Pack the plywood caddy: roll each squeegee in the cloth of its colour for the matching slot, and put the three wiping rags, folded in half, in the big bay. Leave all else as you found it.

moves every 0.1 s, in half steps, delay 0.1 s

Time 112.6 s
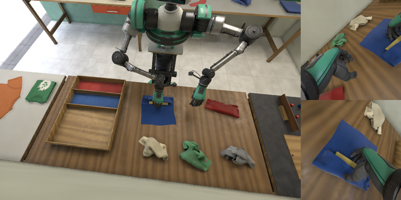C562 R514731373502595531492531405059t515512625i521589626m504583626r488583622l472584609e442674428 L571712365492600503529499596040t514481625i521426626m504426625r487426621l472423609e646630433

R500500492503500500500t501520497i500485499m500493499
R498500493t500498500i499500500m500499500r500498500
R500502494500500500500t499497501i500500501m500500501r500497500l500497500
R500502497494500500500t499488502i500505501m500500501r500499500l501500500
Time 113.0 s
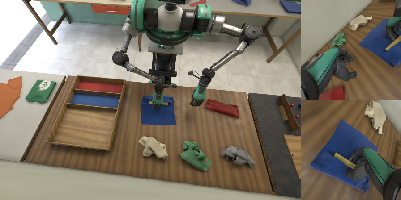C562 R514731371503595532492532406040t516524624i521577625m504580625r488580622l472582609e443674427 L571712365492600503529499596040t514481625i521426626m504426625r487426621l472423609e646630433

R501504501489500500500i500501500
R500502503487500502500t500495500l500501500e490498504
R500502503490500502500
R499502501494500500500t500498500
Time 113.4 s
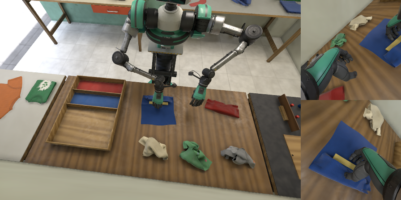C562 R514731371502597526492526404048t515516625i521579626m504579626r488579622l473582609e441674428 L571712365492600503529500596040t514481625i521426626m504426625r487426621l472423609e646630433

hold
Rt500499500
hold
Rt500497500i500503500m500502500r500503500l500503500
R500498500507500501500t500495500i500504500m500504500r500504500l501503500
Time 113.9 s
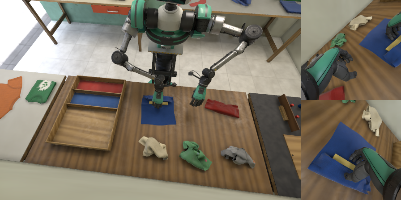C562 R514731371502597524492524403050t515514624i521579626m504579626r488579622l472582609e441674428 L571712365492600503529499596040t514481625i521426626m504426625r487426621l472423609e646630433

R499492501514500500500t500494500r500504500
R500490506l500502500
R502496513t500499500
R502502516t500501500
